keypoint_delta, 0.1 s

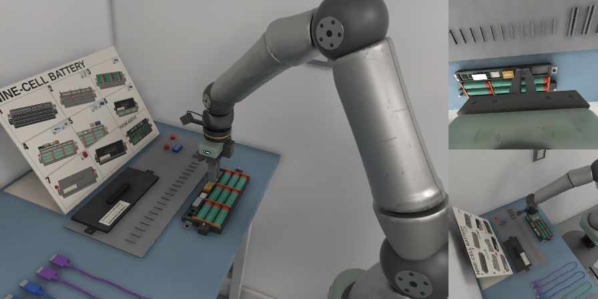R 13 545 716, 0 100 0, 37 0 93, 8. Camera 1379, 4 54 84, 100 -8 0

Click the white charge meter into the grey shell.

R497491504497499497501499505
